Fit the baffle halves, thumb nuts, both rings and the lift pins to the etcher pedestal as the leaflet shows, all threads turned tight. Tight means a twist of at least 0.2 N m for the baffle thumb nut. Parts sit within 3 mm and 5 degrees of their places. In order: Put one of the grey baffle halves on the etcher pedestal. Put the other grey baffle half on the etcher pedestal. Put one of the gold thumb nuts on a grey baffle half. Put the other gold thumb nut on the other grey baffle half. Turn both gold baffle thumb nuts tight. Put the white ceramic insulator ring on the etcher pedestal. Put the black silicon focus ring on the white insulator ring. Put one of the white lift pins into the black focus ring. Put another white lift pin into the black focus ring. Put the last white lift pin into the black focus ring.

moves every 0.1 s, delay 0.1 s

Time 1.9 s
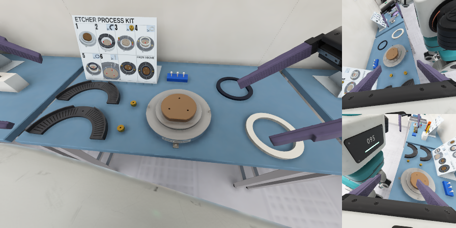C552 R539541288424565500498498600128e627543241 L431533293578560519494537407128e367528215

hold
L497504504
L492511509499500501460
L486520517498500502460
L480527524498500502473
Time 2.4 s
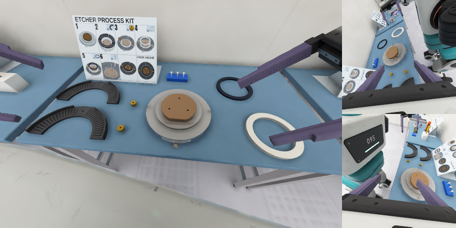C552 R539541288424565500498498600128e627543241 L427538298577562518493535407088e366528218

L476531528497500503500
L474534530496499504500
L473536530496499505500
L473536530495499506500
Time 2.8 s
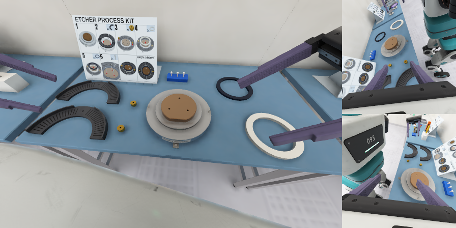C552 R539541288424565500498498600128e627543241 L416553310574566514492530405080e364526228

L473536530493499508500
L473536530492499509500
L472536530490499510500
L472536529489498512500
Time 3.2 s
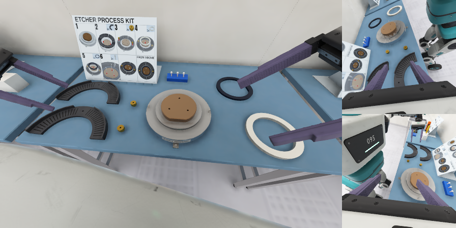C552 R539541288424565500498498600128e627543241 L404569323566575505490516402080e362526245

L474535528490498512500
L477533525491499510500
L485528518494499508500
L496522509497499505500
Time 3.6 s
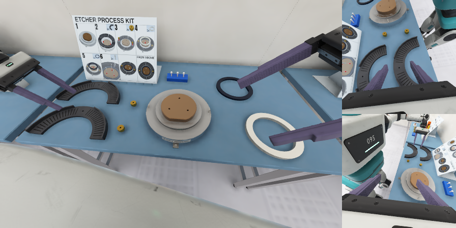C553 R539541288424565500498498600128e627543241 L395583333554584495490501401080e364529262

L501512502
L501505500
hold
hold
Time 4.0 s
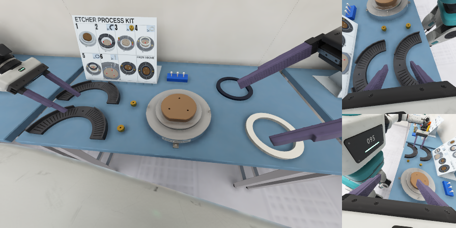C552 R539541288424565500498498600128e627543241 L395587334553585495490500400080e364530262

hold
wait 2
L505507500
L509515499
L511521499
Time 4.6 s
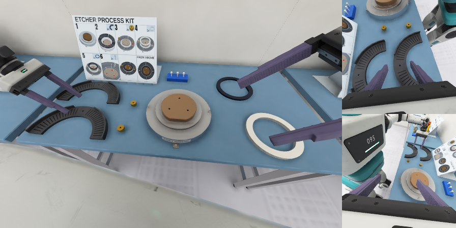C552 R539541288424565500497498600128e627543241 L397589334553585495490500400080e364530262

L511522499
L508519499
L505514499500500500460
L502508500501500500460
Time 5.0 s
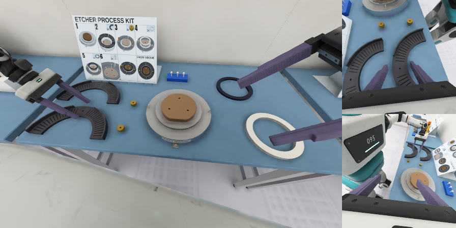C552 R539541288424565500497498600128e627543241 L401598333553585495490500400080e364530263

L500504500501500500460
hold
L500500500499500500460
L500499501500500500490
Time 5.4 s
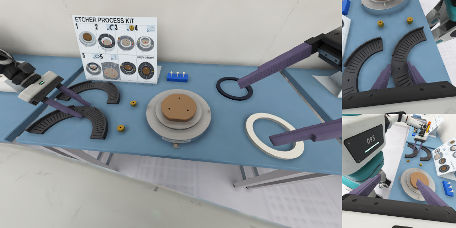C552 R539541288424565500497498600128e627543241 L401599333553585495490500400056e364530263

L500499500500500500490
L500499500500500500490
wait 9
L500498500
hold
hold
hold
L500488499
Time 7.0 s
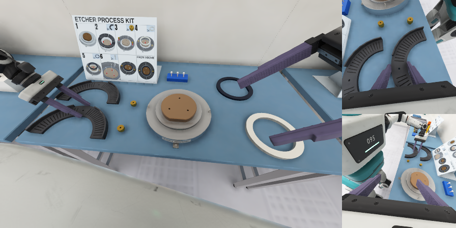C553 R539541288424565500497498600128e627543241 L401599333553585495490501400056e364530262

L501475500499499500500
L504463503499498500500
L508457507499496500500
L518462516499490500500
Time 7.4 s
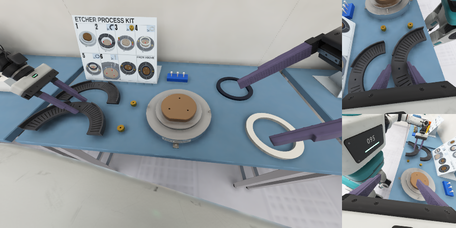C552 R539541288424565500497498600128e627543241 L402590334553585496492501400056e364529261

L527471524500485499500
L532483529500483499500
L533492531500482499500
L533498530499482499500
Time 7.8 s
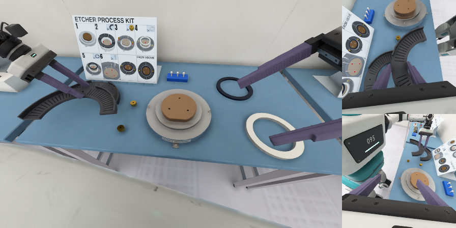C552 R539541288424565500497498600128e627543241 L414577345552585509516501401056e366531267

L533499529499482499500
L533498526500481499500
L532498521500481499500
L531498515500482499500
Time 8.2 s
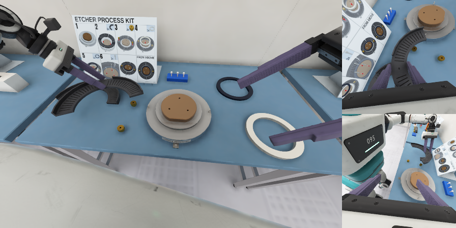C553 R539541288424565499497498600128e627543241 L426577356548585522541501409056e368533272

L531498510499482499500
L532498504499482499500e505500513
L532498499500482499500e506499513
L530498493500482499500e506500512
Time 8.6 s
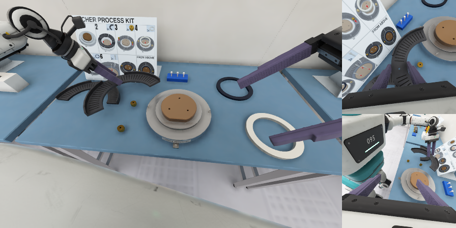C553 R539541288424565499497498600128e627543241 L442577361538585537568502427056e371534279

L530499487499482498500
L530499481498482498500
L530499476498483498500
L530498473499483498500
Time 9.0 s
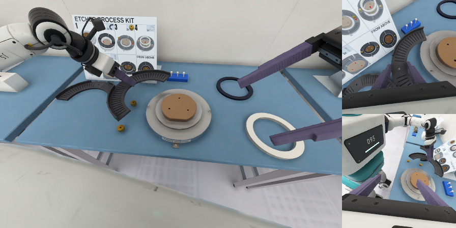C553 R539540288424565499497498600128e627543241 L455577355526585546586501449056e375535287

L529499471499483498500
L529499470498483499500
L528499471498483499500
L524502476499485499500
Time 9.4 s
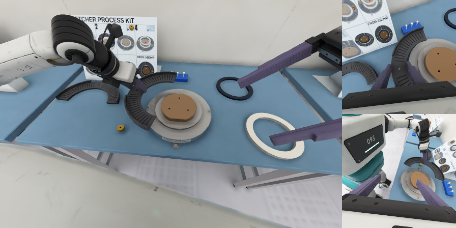C553 R539540288424565499497498600128e627543242 L468577343513585551597501475056e389536302

L519506481500489498500
L511509488499494498500
L505511494499497499500
L502510498
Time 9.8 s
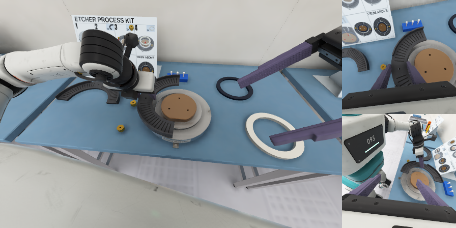C553 R539540288424565499497498600128e627543242 L474580336506585552599500489056e398538308

L501507499
hold
hold
hold
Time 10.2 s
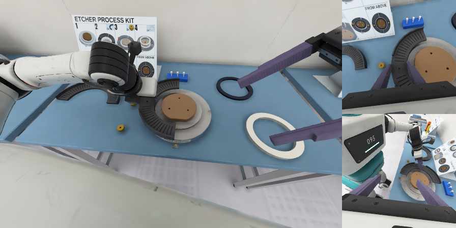C553 R539540288424565500497498600128e627543241 L475583336505585552599500490056e398539308

hold
L500499500501499499500
hold
hold
hold
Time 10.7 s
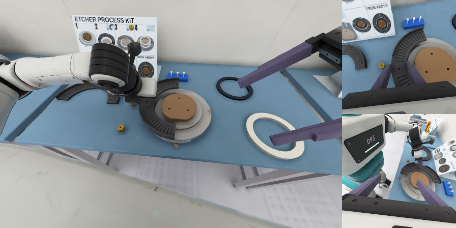C553 R539540288424565500498498600128e627543241 L475583336505585553600500491056e398540308

L500498499
hold
L502500499500500501500
L503501498500500503500
L502502498
L501503499
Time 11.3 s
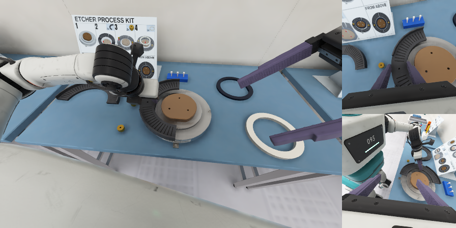C553 R539540288424565500498498600128e627543241 L475584335502585553599504491056e401540310

L500504499
L501503500
L501503499
L500504499
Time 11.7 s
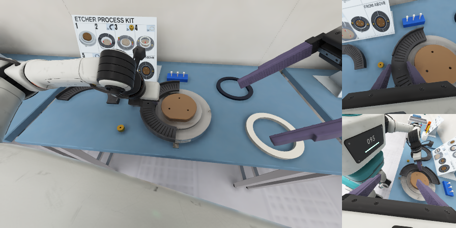C553 R539540288424565500498498600128e627543241 L475586335502585553599503491056e401541310

L500504499
L500505499500500500510
L501503499500500500508
hold
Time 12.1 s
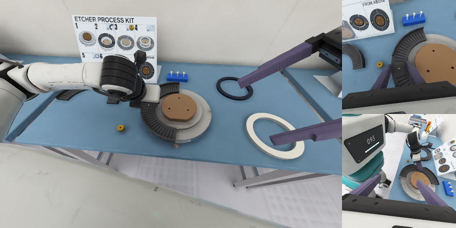C553 R539540288424565500497498600128e627543241 L475589335502585553599504491056e401542310

L500499499
hold
hold
hold
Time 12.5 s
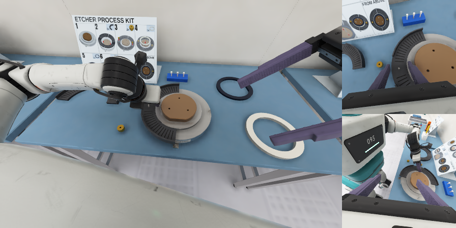C552 R539540288424565500497498600128e627543242 L475588335502585553599504491064e400542310

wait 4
L500501500
hold
hold
hold
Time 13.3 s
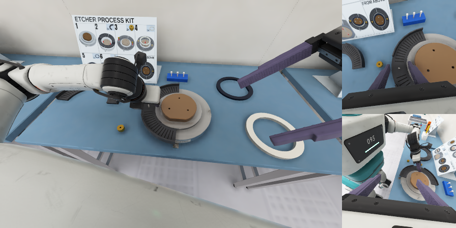C552 R539540288424565500498498600128e627543242 L475589335502585553599503491064e400542310

R505502503500504499500 L500490500
R511504506500508499500 L499478500e501486502
R517506508500513499500 L495467501500498500500e500475502
R521507511499516498500e509496474 L488462504500494500500e495463498
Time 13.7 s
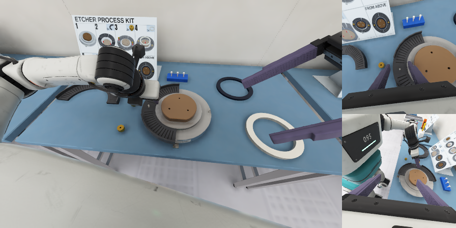C552 R543542290425566508509498600128e629542236 L474580336502585553600503492064e400536310

R523508513499518498500 L477464507501488500500e489459493
R524508513499519497500 L467470509501484500516e485466488
R525510513499519497500 L463476509501482500500e485474486
R526509513499519498500 L463478510502482500500e486477485
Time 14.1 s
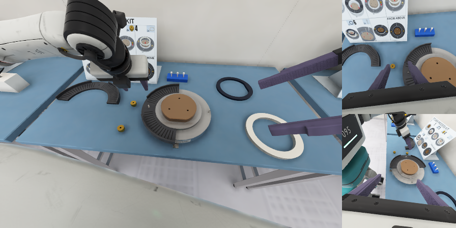C552 R553546295432569525533499594128e632541226 L464568339492584554599503510064e396524307

R526508513499519498500 L463479510502482501500e488477485
R526508513499518498500 L463479510501482501500e488479485
R526509512498518498500 L464482511501482500500e489482485
R526509512498519498500 L466487512502482500500e494485488
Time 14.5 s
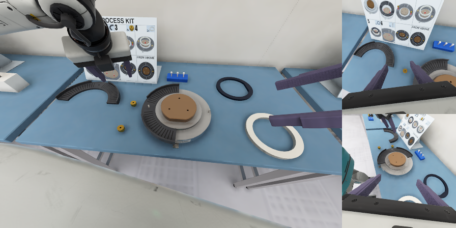C552 R564550301443571541558499581128e633538216 L447559343477583551593503537080e390515300

R526509512498519498500 L467491513502481501500e496487491
R527509512498519498500 L468494515502481501500e498486492
R527509511498519498500 L469499517502482502500e500486494
R526508511498519499500 L471503518502482502500e502492499
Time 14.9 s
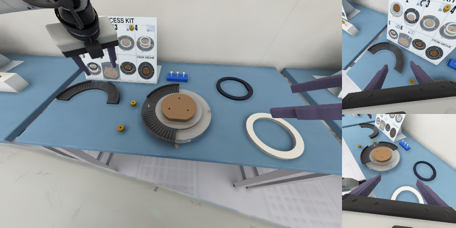C552 R576553306459574553579500561128e633536209 L433555349463581545579502562080e387508295

R525508510498518499500 L473508520502482501500e504499504
R523508509498516499500 L474513522502482501500
R517506507498512499500 L476518524502483501500
R512504504499508499500 L477522525502483502500
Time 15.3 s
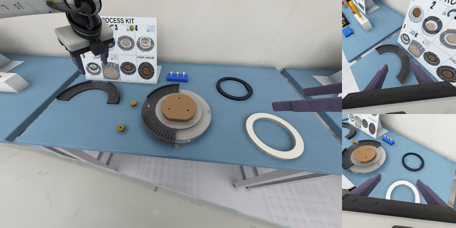C552 R587557310476576560593500537128e633535208 L420561360450580533556501583080e390508298

R506501502 L478525526501482502500
R501500501500501500500 L479527526501482501500
R500500501 L479528527502483501500
L479527526502483502500
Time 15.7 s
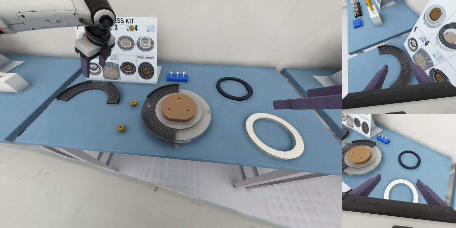C552 R588558311478577560594500534128e633535208 L411571370441578520534501594080e395511304

L481527524501484502500
L483526521501487501500
L488522514501492501500
L493517506501497500500
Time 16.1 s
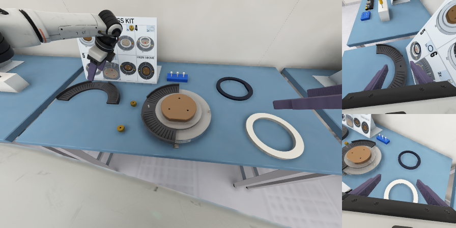C553 R588558311478577560594500534128e633535208 L402583379436577506511501599080e407519312

L497510502
hold
hold
hold
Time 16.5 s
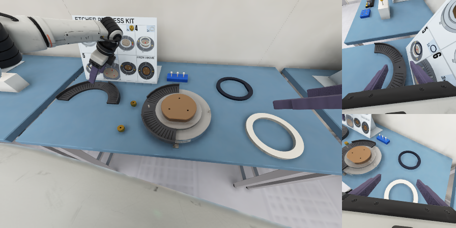C552 R588558311478577560594500534128e633535208 L401586380436577507511500599080e406520312

hold
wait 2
L496508500
L492516500
L490522500
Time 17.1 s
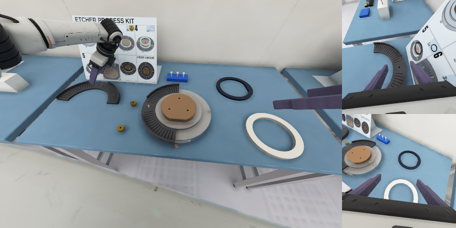C552 R588558311478577560594500534128e633535208 L400588380436577507511500599080e406520312

L490523500e499507501
L493520501
L496514501500500500460
R500500500 L498510500500500500460
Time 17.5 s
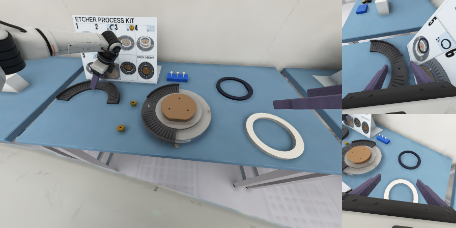C552 R588557311478576561594500534128e633535208 L396597380436577507510500599080e405524313

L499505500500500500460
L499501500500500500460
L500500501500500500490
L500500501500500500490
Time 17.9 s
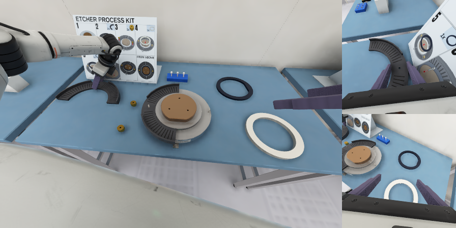C552 R588557311478577560594500534128e633535208 L396598380436577506510500599056e405525313

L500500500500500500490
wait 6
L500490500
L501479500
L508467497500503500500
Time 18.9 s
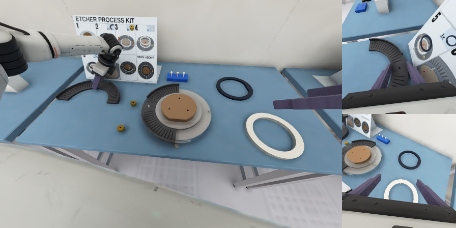C553 R588557311478577560594500534128e633535208 L396597380436577507510500599056e405524312

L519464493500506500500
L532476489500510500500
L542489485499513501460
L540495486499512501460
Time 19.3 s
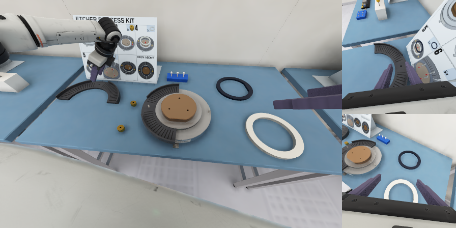C552 R588557311478577560594500534128e633535208 L407584377437577515522499597046e402517310

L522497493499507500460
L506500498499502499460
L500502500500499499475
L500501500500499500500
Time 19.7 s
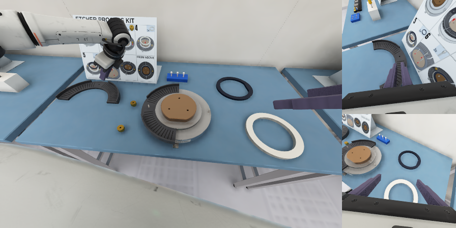C552 R588557311478577560594500534128e633535208 L415583374439576520531500595001e403516310

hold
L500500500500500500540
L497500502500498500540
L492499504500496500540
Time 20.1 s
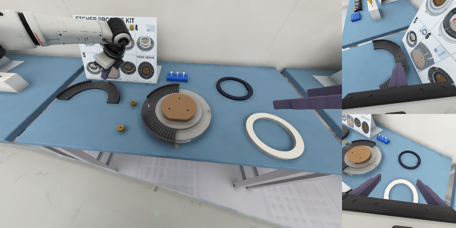C552 R588557311478577560594500534128e633535208 L415583374438576520530500595000e403516310

L486498507500493500540
L480497510500490500540
L478499511500490500530
L479502511500490500500
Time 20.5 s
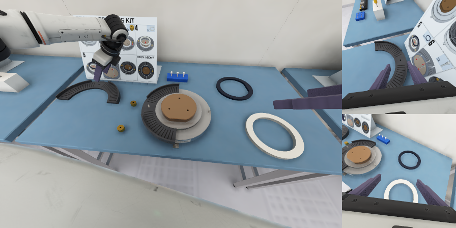C552 R588557311478577560594500534128e633535208 L408582378437577512518500598080e405517312

L484506508500493500500
L491509504
L495508501
hold
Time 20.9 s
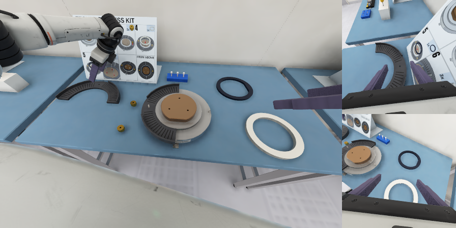C552 R588557311478577560594500534128e633535208 L402585380436577506510500599081e407520313

hold
hold
hold
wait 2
L496508501
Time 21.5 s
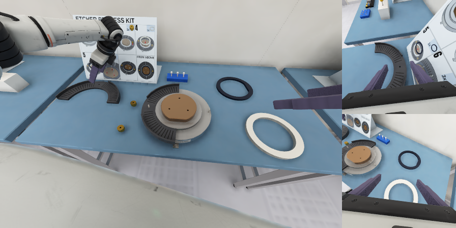C552 R588557311478577560594500534128e633535208 L402585380436577507510500599081e407520313

L492516501500499500500
L489522501
L489524502
L491520502
